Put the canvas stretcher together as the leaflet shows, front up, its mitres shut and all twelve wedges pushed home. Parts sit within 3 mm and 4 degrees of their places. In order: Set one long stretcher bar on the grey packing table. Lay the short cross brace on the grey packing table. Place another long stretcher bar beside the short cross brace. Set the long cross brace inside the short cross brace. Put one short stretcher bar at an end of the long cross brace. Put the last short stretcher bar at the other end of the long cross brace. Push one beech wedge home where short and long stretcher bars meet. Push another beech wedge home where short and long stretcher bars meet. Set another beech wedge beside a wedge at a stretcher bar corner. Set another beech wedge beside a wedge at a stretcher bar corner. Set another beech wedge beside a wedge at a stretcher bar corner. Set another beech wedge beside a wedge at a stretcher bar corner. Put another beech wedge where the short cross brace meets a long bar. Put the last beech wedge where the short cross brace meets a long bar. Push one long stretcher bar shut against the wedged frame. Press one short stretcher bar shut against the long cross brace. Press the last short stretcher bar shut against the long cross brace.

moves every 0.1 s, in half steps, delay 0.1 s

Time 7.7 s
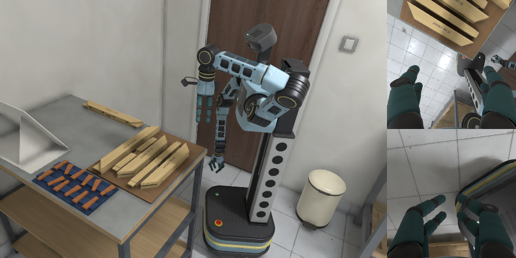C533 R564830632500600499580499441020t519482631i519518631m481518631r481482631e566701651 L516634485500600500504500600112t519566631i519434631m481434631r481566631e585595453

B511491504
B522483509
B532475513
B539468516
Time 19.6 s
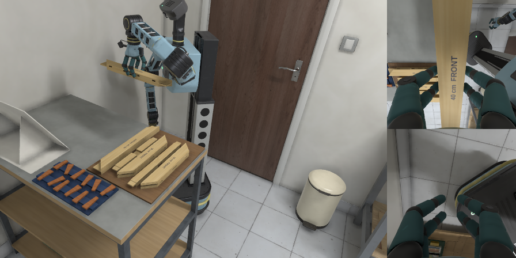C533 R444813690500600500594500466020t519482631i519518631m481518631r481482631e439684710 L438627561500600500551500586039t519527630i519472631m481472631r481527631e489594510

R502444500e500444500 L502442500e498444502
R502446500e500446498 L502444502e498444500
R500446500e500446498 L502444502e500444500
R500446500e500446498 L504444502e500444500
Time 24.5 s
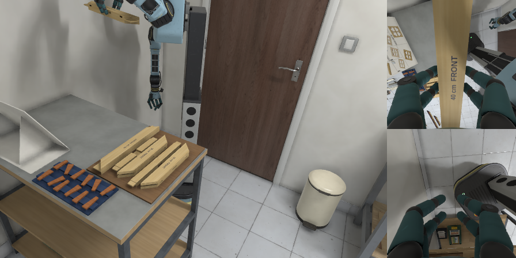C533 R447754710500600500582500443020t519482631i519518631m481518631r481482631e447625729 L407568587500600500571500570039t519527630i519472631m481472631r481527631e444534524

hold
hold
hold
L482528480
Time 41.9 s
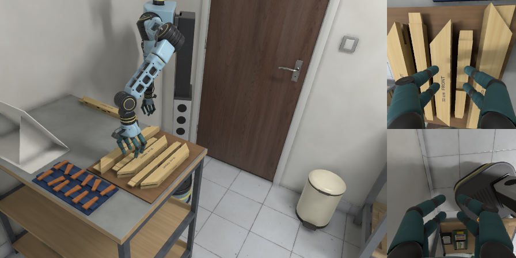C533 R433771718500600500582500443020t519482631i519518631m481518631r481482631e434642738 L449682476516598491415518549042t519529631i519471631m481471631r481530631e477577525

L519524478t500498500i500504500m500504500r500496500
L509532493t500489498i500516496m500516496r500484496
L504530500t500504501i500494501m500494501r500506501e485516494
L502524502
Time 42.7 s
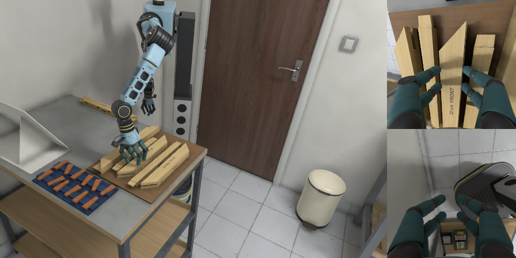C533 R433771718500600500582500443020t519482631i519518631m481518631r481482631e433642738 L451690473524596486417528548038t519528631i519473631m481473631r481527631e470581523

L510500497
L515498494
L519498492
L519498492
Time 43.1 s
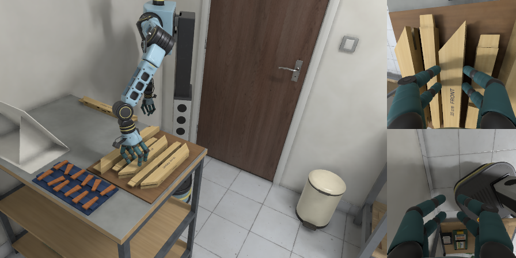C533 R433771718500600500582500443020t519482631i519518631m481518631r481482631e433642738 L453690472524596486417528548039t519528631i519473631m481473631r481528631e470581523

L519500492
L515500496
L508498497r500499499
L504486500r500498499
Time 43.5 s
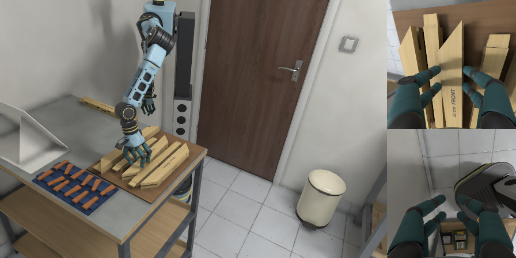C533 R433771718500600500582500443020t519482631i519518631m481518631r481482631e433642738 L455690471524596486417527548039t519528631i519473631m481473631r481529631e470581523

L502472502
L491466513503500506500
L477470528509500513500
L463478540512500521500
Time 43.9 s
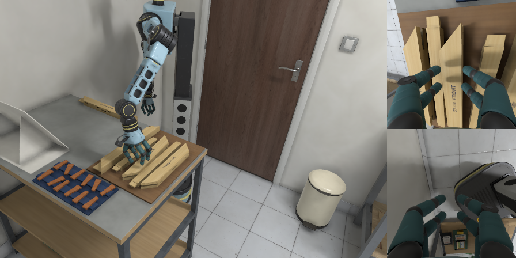C533 R433771718500600500582500443020t519482631i519518631m481518631r481482631e433642738 L454686472521597488416525548039t519528631i519473631m481473631r481527631e474578524

L455486547515502526500r500500501e539502514
L450492549517502530500e537506514
L450494551517500530500e535510514
L463496540514500524500
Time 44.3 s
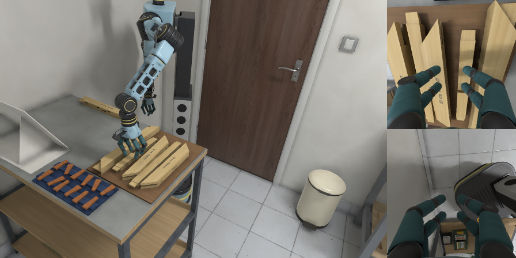C533 R433771718500600500582500443020t519482631i519518631m481518631r481482631e434642738 L446684480506600496414508550039t519528631i519473631m481473631r481527631e480578526

hold
hold
L498498504
hold
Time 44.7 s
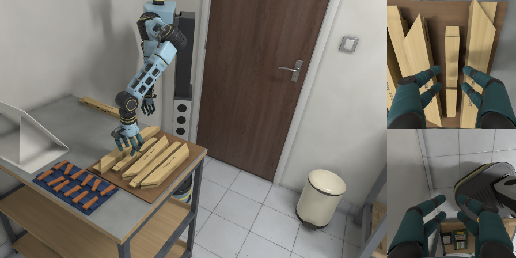C533 R433771718500600500582500443020t519482631i519518631m481518631r481482631e434642738 L443684483500600499414501550039t519528631i519473631m481473631r481527631e481579527

L500498502
hold
hold
L500498504
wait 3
L502500498493500487500
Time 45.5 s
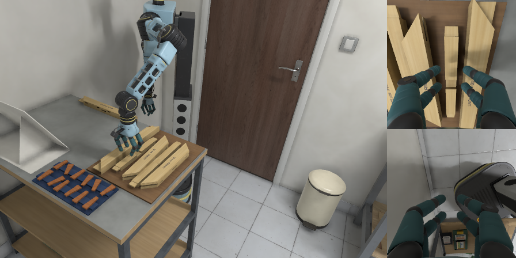C533 R433771718500600500582500443020t519482631i519518631m481518631r481482631e434642738 L443684483500600499414501550039t519528631i519473631m481473631r481527631e481579527

L505502494486500476500
L503512494486500476500
L502520496
L500524500
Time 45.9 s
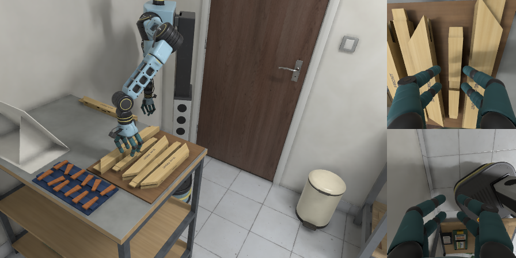C533 R433771718500600500582500443020t519482631i519518631m481518631r481482631e434642738 L444685482511599494414513550039t519528631i519473631m481473631r481527632e476578525

L502524500
L502522502
L502520502
hold
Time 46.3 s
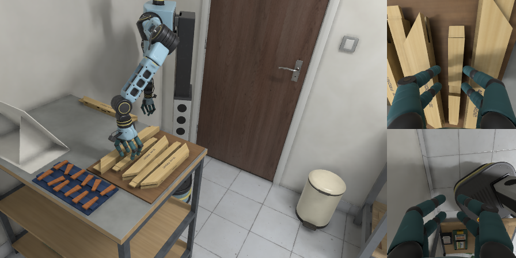C533 R433771718500600500582500443020t519482631i519518631m481518631r481482631e434642738 L444689482512599493414514550039t519528631i519473631m481473631r481527632e474579524

L500506502
L496502504
L493500507
L489498509
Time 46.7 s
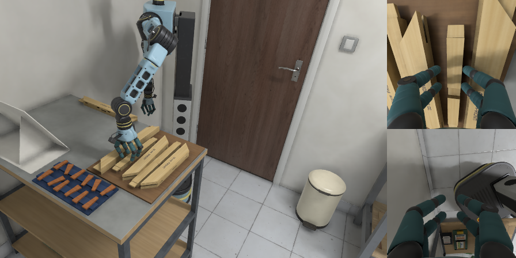C533 R433771718500600500582500443020t519482631i519518631m481518631r481482631e434642738 L443690482512599493414514550038t519528631i519473631m481473631r481527632e473580524

L489498511
L487498511
L487498511r500501499
hold
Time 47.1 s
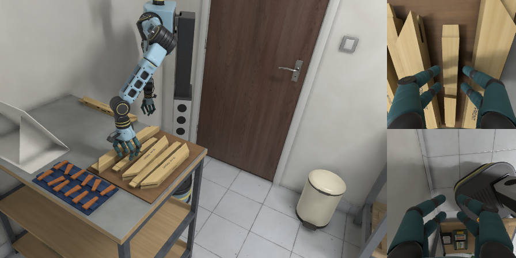C533 R433771718500600500582500443020t519482631i519518631m481518631r481482631e434642738 L441690483512599493414514550039t519528631i519473631m481473631r481526631e472580523

L495496506
L500484502r500502500
L504468500502500502500
L514460498509500513500e546494517
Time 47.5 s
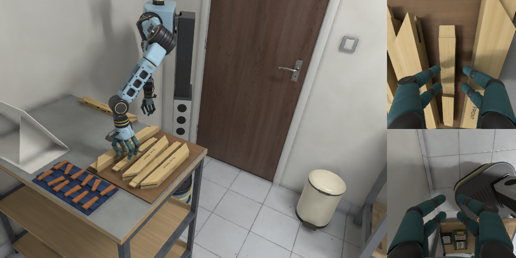C533 R433771718500600500582500443020t519482631i519518631m481518631r481482631e434642738 L440689484512599493414514550039t519528631i519473631m481473631r481527631e473579524

L523462496514500524500
L523474496514500522500
L514486500508500515500
hold
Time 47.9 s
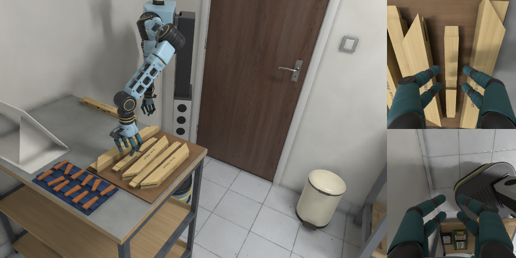C533 R433771718500600500582500443020t519482631i519518631m481518631r481482631e434642738 L443684483501600500414501550039t519528631i519473631m481473631r481528631e481579527

hold
hold
hold
L502516500i500499500m500499500
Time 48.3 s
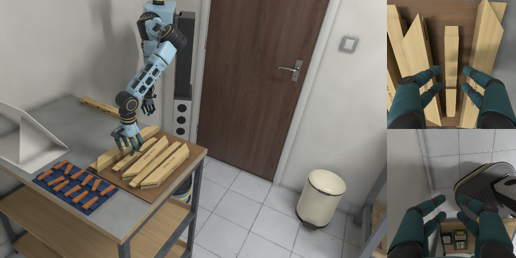C533 R433771718500600500582500443020t519482631i519518631m481518631r481482631e434642738 L443684483500600500414500550039t519528631i519473631m481473631r481528631e481579527

L502536500
L500548500
L498548500
L500542500
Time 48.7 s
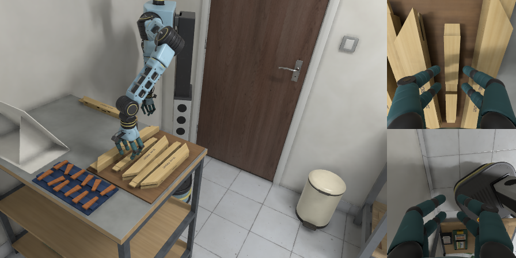C533 R433771718500600500582500443020t519482631i519518631m481518631r481482631e434642738 L443690483500600501414500550039t519528631i519472631m481472631r481528631e478582525

L500534502
L502522502
hold
hold
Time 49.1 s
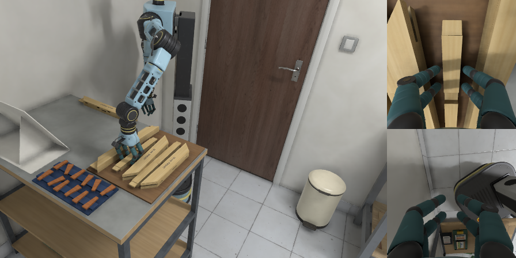C533 R433771718500600500582500443020t519482631i519518631m481518631r481482631e434642738 L443695483500600500414500550039t519528631i519472631m481472631r481528631e475584524

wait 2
Lt500495500i500505500m500505500r500495500
Lt500497500
Lt500487496i500520494m500520494r500480494
Lt500496500i500504500m500504500r500496500
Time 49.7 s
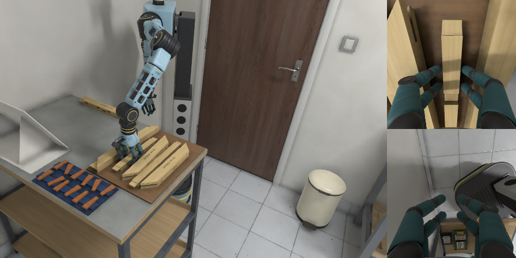C533 R433771718500600500582500443020t519482631i519518631m481518631r481482631e434642738 L443695483500600500414500550032t519524631i519476631m481476631r481524631e475584524

Lt500497501i500500501m500498501r500502501
Lt500492499i500514496m500515496r500485496
Lt500480491i500532484m500533484r500467484
Lt500471484i500544471m500544471r500456472
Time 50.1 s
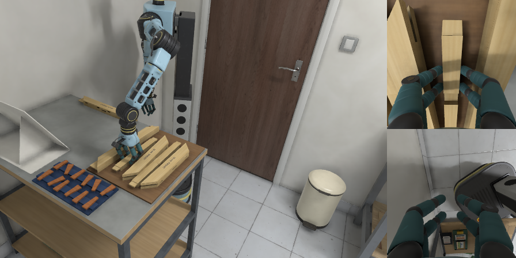C533 R433771718500600500582500443020t519482631i519518631m481518631r481482631e434642738 L443695483500600500414500550025t519521631i519479631m481479631r481521631e475584524

Lt500473486i500541473m500541473r500459474
Lt500474487i500541474r500460475
Lt500474487i500542473m500542473r500459474
Li500542472m500542472
L502496502
L502480502
L500462504
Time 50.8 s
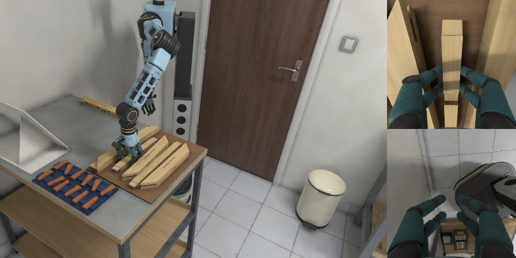C533 R433771718500600500582500443020t519482631i519518631m481518631r481482631e434642738 L443695483500600500414500550023t519520629i519481630m481480630r481520630e475584524

L487438513e529470513
L471424525e531464515
L445434546e517468510
L423454564e494476499
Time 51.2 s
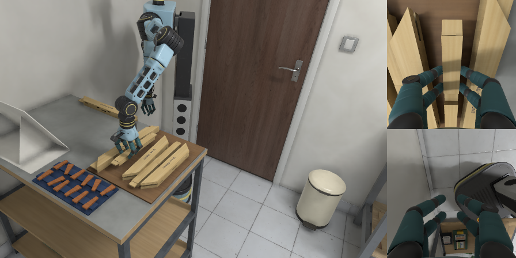C533 R433771718500600500582500443020t519482631i519518631m481518631r481482631e434642738 L440685485500600500414500550023t519520629i519481630m481480630r481520630e480578526

L407476578e477486491
L399486581e465496486
L396494585e458504483
L398498585e454510483
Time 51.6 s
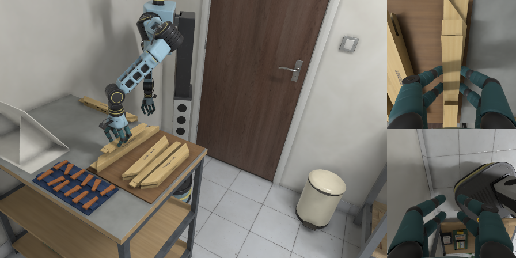C533 R433771718500600500582500443020t519482631i519518631m481518631r481482631e434642738 L427681495500600500414500550023t519520629i519481630m481480630r481520630e477577525

L398502587e444520480
L398504585e438526481
L398504585
L400506586500502500500
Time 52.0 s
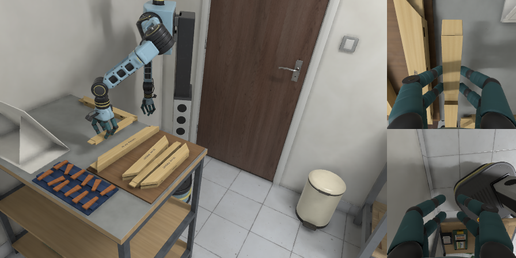C533 R433771718500600500582500443020t519482631i519518631m481518631r481482631e434642737 L408682510500600500414500550023t519520629i519481630m481480630r481520630e466580521

L400508586
L400508586
L398510585
L400510586
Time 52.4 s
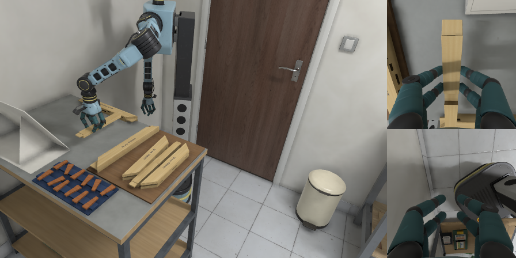C533 R433771718500600500582500443020t519482631i519518631m481518631r481482631e434642738 L391683524501600500414501551023t519520629i519481630m481480630r481520630e452585520

L400512584
L402516584
L407524580
L416534571
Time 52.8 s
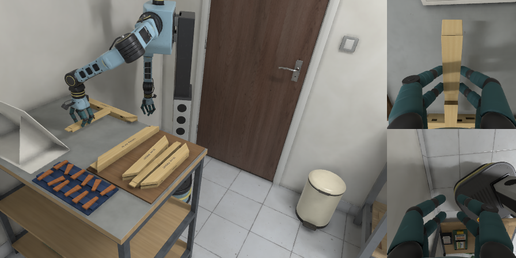C533 R433771718500600500582500443020t519482631i519518631m481518631r481482631e434642738 L375686537501600500414501551023t519520629i519481630m481480630r481520630e435591522

L444542550
L471546527
L493534509
hold
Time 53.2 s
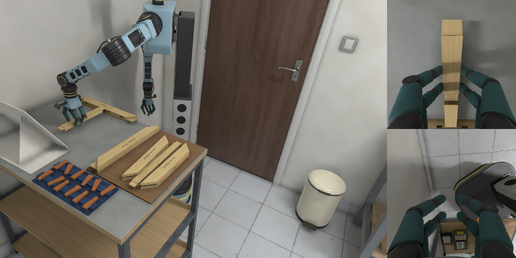C533 R433771718500600500582500443020t519482631i519518631m481518631r481482631e434642738 L365693545501600500414501551023t519520629i519481630m481480630r481520630e426596526

hold
hold
hold
hold
hold
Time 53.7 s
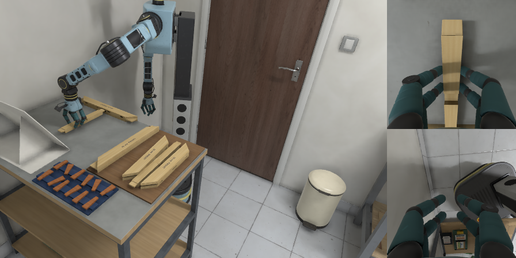C533 R433771718500600500582500443020t519482631i519518631m481518631r481482631e434642738 L365695545500600500414500551023t519520629i519481630m481480630r481520630e425597526

hold
L502498500
hold
L502498500
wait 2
L502508500
L502516502502498500500
L502516502
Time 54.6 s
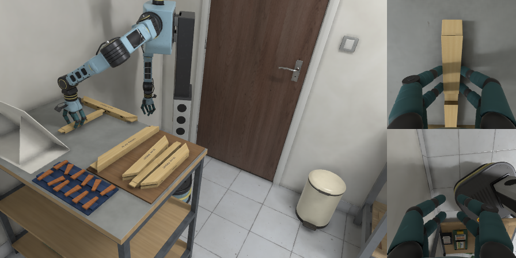C533 R433771718500600500582500443020t519482631i519518631m481518631r481482631e434642738 L365695544500600500414500551023t519520629i519481630m481480630r481520630e425597526

hold
L507500509
L510498517
L514498522
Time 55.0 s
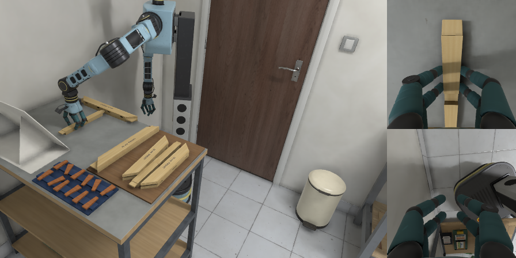C533 R433771718500600500582500443020t519482631i519518631m481518631r481482631e434642738 L366697546500600501414500550023t519520629i519481630m481480630r481520630e425597526

L514498522
L514498520i500542471m500542471r500460475
L512498519
L509498513
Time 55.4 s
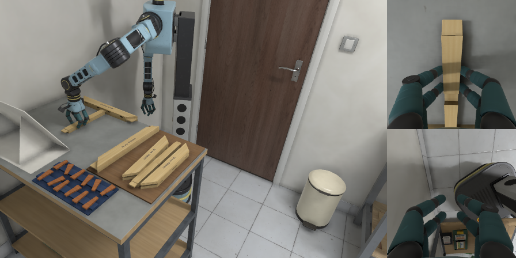C533 R433771718500600500582500443020t519482631i519518631m481518631r481482631e434642738 L368697549500600501413500550023t519520629i519481630m481480630r481520630e426597526

hold
L504498504
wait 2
Lt500480491i500534481m500534480r500468483
Lt500493498i500513496m500513496r500488496
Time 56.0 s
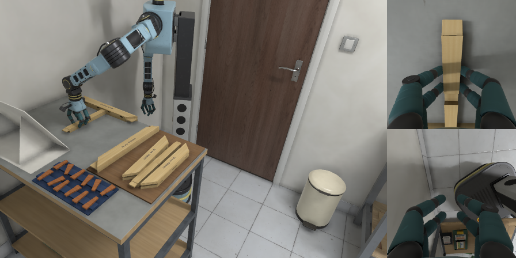C533 R433771718500600500582500443020t519482631i519518631m481518631r481482631e434642738 L368697550500600501414500550025t519521630i519480630m481480631r481521630e426597526

Lt500501500i500499500m500499500r500501500
Lt500503500i500497500m500497500r500503500
Lt500503500i500496500m500496500r500504500
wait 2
L502500500t500502500i500497500m500497500r500502500
Lt500502501r500502500
Lt500503501i500497500m500497500
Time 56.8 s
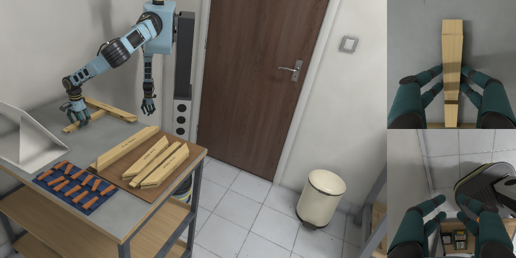C533 R433771718500600500582500443020t519482631i519518631m481518631r481482631e434642738 L368697550500600501414500550033t519525630i519475630m481475631r481525630e426597526

L502494502r500502500
L502476502
L504452498
L522438482
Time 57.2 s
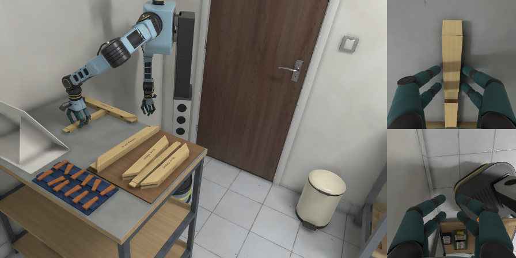C533 R433771718500600500582500443020t519482631i519518631m481518631r481482631e434642738 L368694550500600501414500550038t519527631i519473631m481473631r481527630e427596525

L544436463500502500500
L569446441
L586456427500502500500
L597466418500502500500
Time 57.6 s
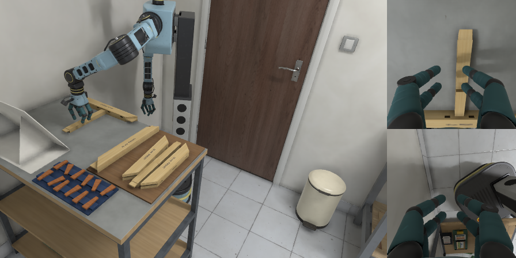C533 R433771718500600500582500443020t519482631i519518631m481518631r481482631e434642738 L377685542500600501414499551038t519527631i519473631m481473631r481527630e439590521

L602472415
L602476413e605464497
Re498500500 L602480413500502498500e602468505
L602484413
